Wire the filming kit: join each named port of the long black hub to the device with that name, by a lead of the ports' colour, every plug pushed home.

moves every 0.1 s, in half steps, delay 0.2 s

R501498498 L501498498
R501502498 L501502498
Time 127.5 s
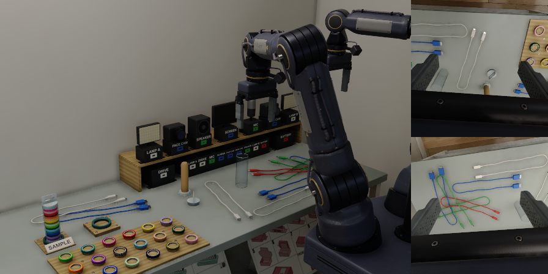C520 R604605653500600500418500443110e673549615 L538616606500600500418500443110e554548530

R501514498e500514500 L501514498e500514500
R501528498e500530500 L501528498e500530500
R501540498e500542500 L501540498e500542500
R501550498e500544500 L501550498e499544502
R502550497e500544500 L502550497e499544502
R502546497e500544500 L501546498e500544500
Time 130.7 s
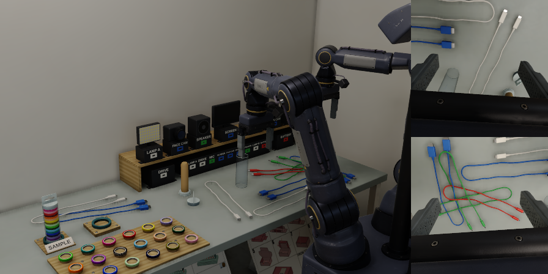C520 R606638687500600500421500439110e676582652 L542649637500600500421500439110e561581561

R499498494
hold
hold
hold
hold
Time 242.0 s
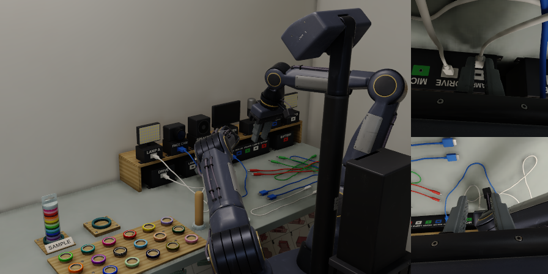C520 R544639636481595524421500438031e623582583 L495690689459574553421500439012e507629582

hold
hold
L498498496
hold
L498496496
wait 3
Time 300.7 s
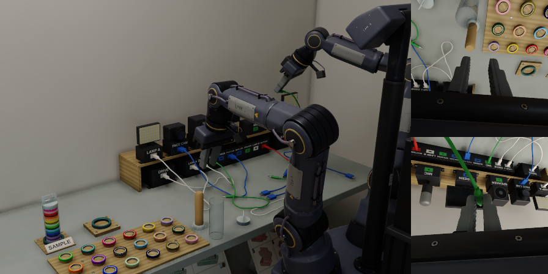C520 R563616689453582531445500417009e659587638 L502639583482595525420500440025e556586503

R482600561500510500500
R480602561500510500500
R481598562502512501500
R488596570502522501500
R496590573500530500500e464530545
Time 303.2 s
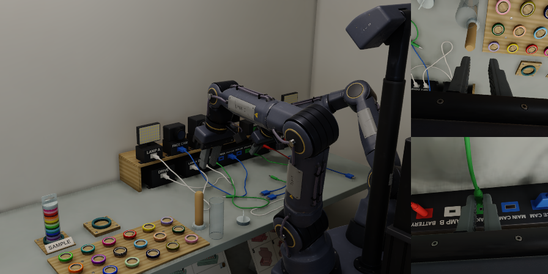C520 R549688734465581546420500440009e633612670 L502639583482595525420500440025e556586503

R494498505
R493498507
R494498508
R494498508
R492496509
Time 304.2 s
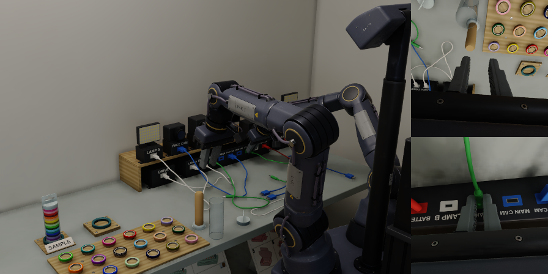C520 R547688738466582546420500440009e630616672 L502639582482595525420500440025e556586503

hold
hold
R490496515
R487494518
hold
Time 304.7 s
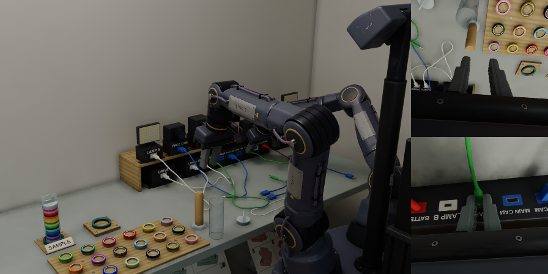C520 R546688738466583545420500440009e629616672 L502639582482595525420500440025e556586503

hold
R485496519
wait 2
R488496514
R494496508e504500501
R498496503e508496498
R501496498e507494497
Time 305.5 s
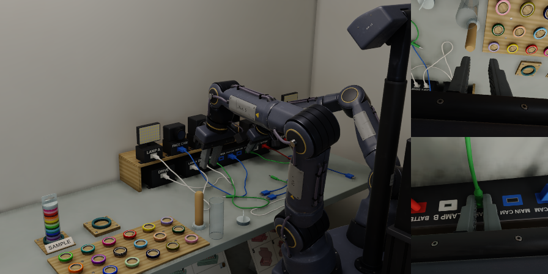C520 R546688738466583545420500440009e630616672 L502639582482595525420500440025e556586503

R501494496e504494498
hold
hold
hold
hold
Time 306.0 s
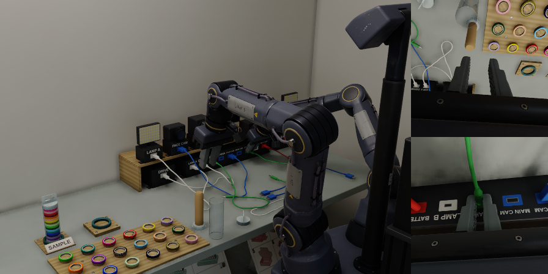C520 R546688738465582546420500440009e631615672 L502639583482595525420500440025e556586503

hold
R503494495
hold
hold
hold
R501498498
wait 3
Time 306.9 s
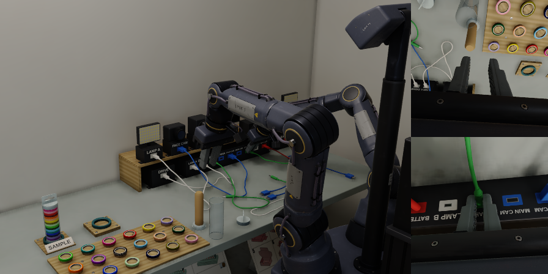C520 R546688738465581546420500440009e631616672 L502639582482595525420500440025e556586502

R502498497500500500513
hold
hold
hold
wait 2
R504498498
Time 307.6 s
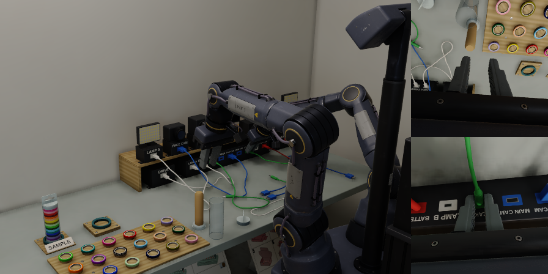C520 R546688737465581546420500440022e631615672 L502639583482595525420500440025e556586502

R508498491500498500500
R512496486
R508498488
hold
hold
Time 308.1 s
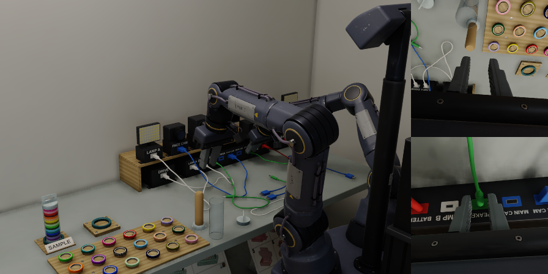C520 R548688736465581546421500439022e632614671 L502639583482595525420500440025e556586502

hold
R500498500498498499478
R499500502
R499500502498500499500
hold
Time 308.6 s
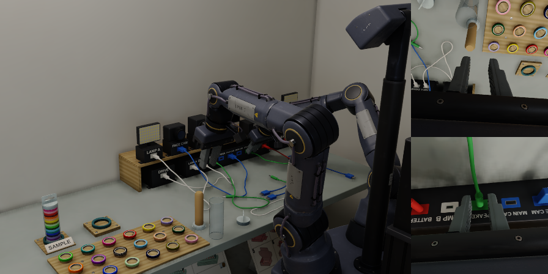C520 R548688736465582545421500438022e632615671 L502639583482595525420500440025e556586503

hold
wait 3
R499498502
R497498505
R494498505
R493498507
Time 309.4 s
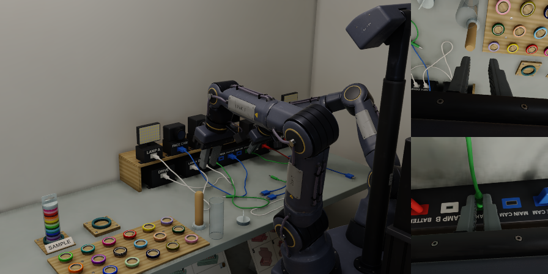C520 R548688736465583545421500439008e632615672 L502639582482595525420500440025e556586502

R494498508
hold
hold
R497498505
R495498507
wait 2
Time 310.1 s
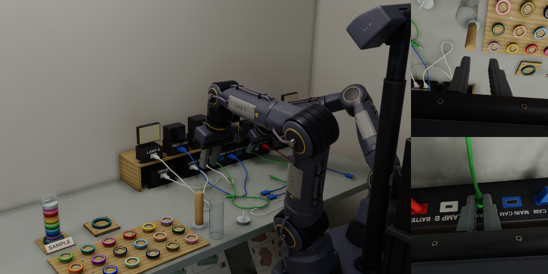C520 R547688737466583544421500439009e631616672 L502639582482595525420500440025e556586503

R497498505
R499498502
R501498498
R502498497
hold
hold
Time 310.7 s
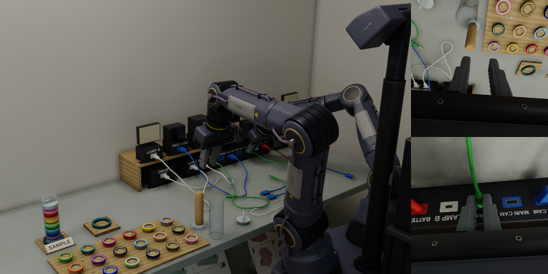C520 R547688737465582545421500439009e631615672 L502639583482595525420500440025e556586503

hold
hold
R502498497500500500513
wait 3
R501498498
hold
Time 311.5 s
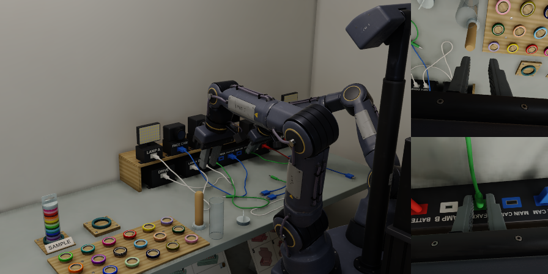C520 R547688736465582545421500439022e632615672 L502639583482595525420500440025e556586502

R505494493
R510484485
R525468474500504500500
R541456462500512500500
R555456455500528500512
R566468458500546500500
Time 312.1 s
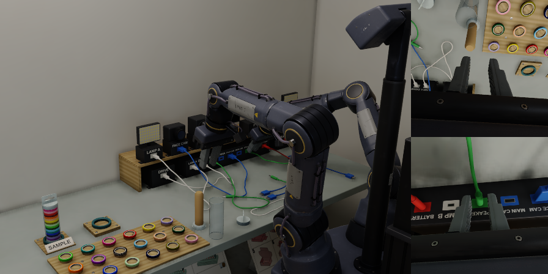C520 R551684733466582546420500440022e636608667 L502639583482595525420500440025e556586502

R573484465500560500500e500454454
R573498475500568500500e488470468
R570504480500572500500e480482476
R567506481500572500500e477488484
R569506477500574500500
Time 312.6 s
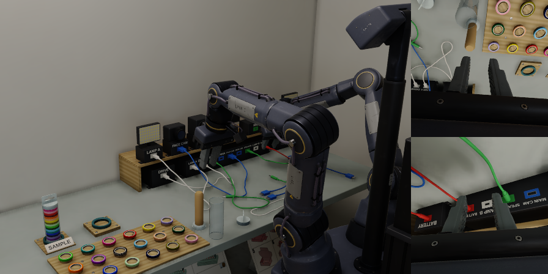C520 R568679724490582556401500483034e635597656 L502639583482595525420500440025e556586503

R568506479500570500500
R568506479498570499500
R568506479498570499500
R568506476500572500500
R568506476500572500500
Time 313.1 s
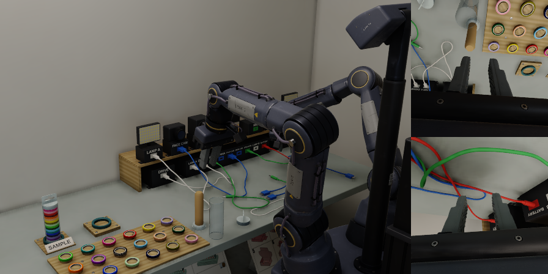C520 R585681719526582550411500546034e630596655 L502639583482595525420500440025e556585503

R566506475500570500500
R566506475500570500500e498512513
R564506474500570500500e504514515
R566506475500570500500
R566506475498572499500
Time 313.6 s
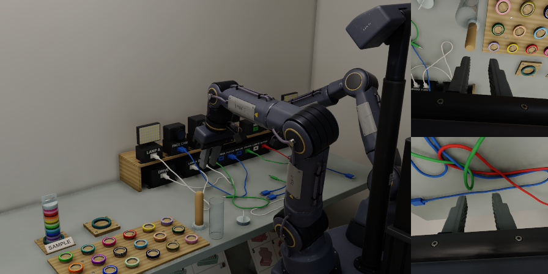C520 R603683712551582525457500590034e629599657 L502639583482595525420500440025e556586503

R564504474498570499500
R564506474500570500500
R561506474500570500500
R560506476500570500500
R560506476500570500500
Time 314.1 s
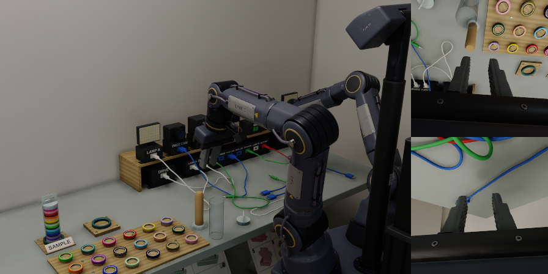C520 R619684706556582488520500598034e632601660 L502639583482595525420500440025e556586503

R558504477500566500500e538504509
R554504479500562500500e539504507
R541504482500548500500e530502506
R529502486500534500500
R516500491500520500500
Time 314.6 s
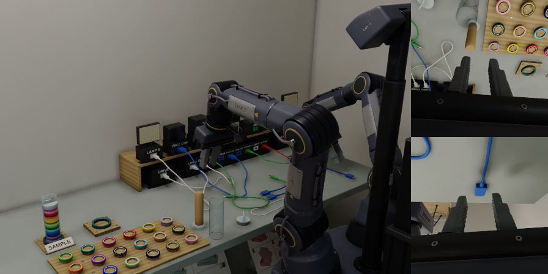C520 R634686700539582459572500569034e641602662 L502639583482595525420500440025e556586503

R508500496
hold
R501498498500500500500
hold
R503502495
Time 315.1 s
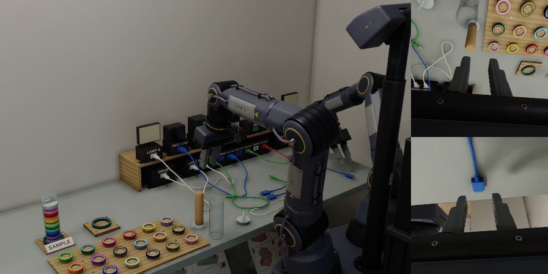C520 R637686699534582454580500560034e642601662 L502639583482595525420500440025e556585503

R505512489
R510524482
R513536477500498500500
R513538477
R510534485
R505522493
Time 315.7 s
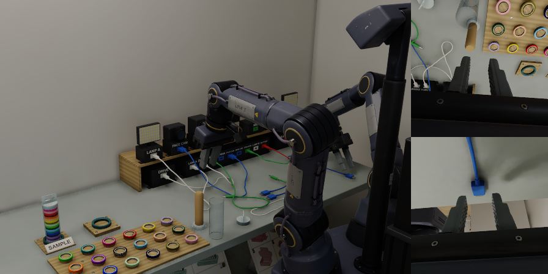C520 R639693695534582454580500560034e643601662 L502639583482595525420500440025e556585503

R502510497
hold
R501498498
R501498498500500500466
R500500500
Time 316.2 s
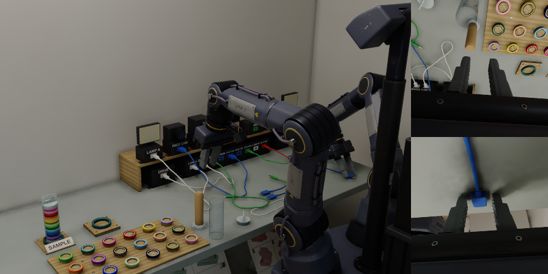C520 R640697694534582454580500560034e643602662 L502639583482595525420500440025e556585503

hold
hold
hold
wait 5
R501484498
R501464498500498500500
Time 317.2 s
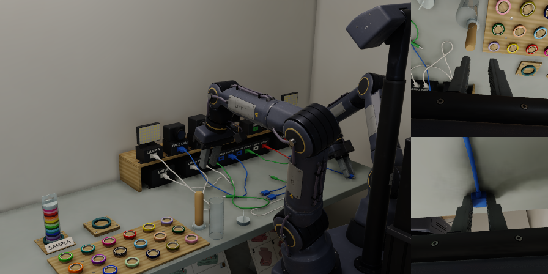C520 R640697694534582454580500560019e643602662 L502639583482595525420500440025e556585503

R500434500501488498500
R500412500501476498500
R499394502500460500500
R499382504500446500500e516462448
R498376506498438499500e520464446
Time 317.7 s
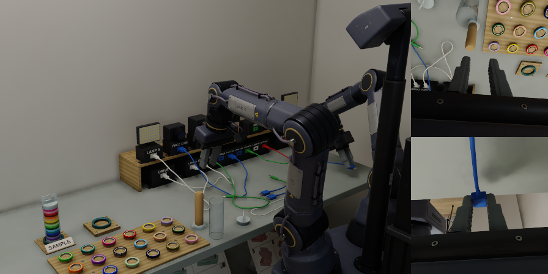C520 R640682695540582459572500570019e644595654 L502639583482595525420500440025e556585503

R497376508498438499500
R494378508498438499500
R494376508500438500500
R493376510501438498500
R491376513501438498500
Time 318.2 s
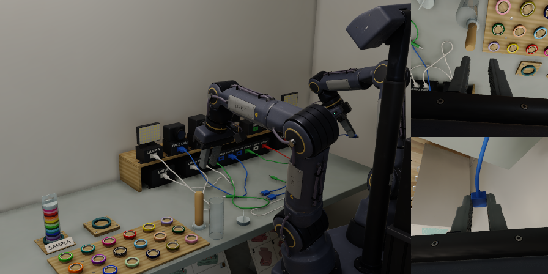C520 R639650697556582486524500597019e650586640 L502639583482595525420500440025e556586503

R490378515498438499500
R487378515498438499500
R486384517500436500500
R480396522500434500500
R468436532500432500500
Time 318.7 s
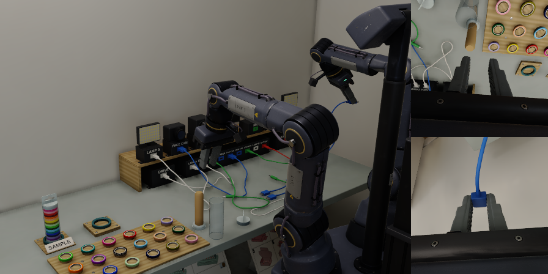C520 R636618701555582517469500595019e654583631 L502639583482595525420500440025e556586503

R456482543501430498500
R445530555501430498500
R439566560500434500500
R436586560499436502500
R433592561501436503500
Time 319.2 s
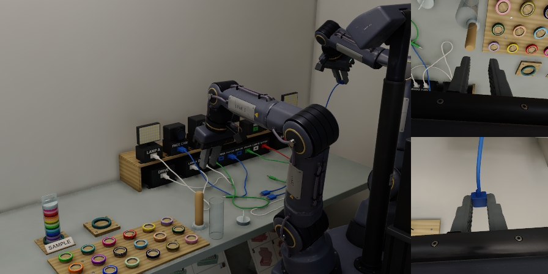C520 R625611711536581546420501560019e656583629 L502639582482595525420500440025e556586503

R436590558501438503500
R435592559499438502500
R435592559499438502500
R436594558499436502500
R438594554501438503500e495526557
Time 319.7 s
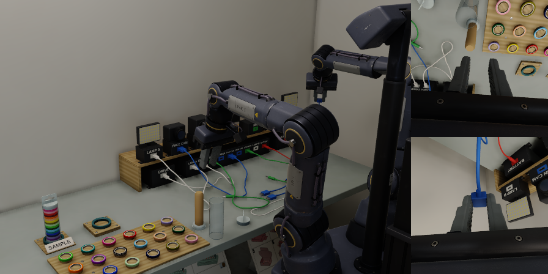C520 R608634727505582557400501507019e655584635 L502639583482595525420500440025e556586503

R440594551501440503500
R442596552500440500500
R442590555500444500500
R444570556501458503500
R449546557501474503500
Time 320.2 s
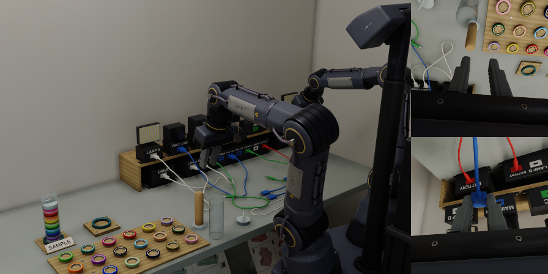C520 R592659742475582551411502454019e652595653 L502639583482595525420500440025e556585503

R458524546499486502500
R472510534500494500500
R486500517
hold
hold
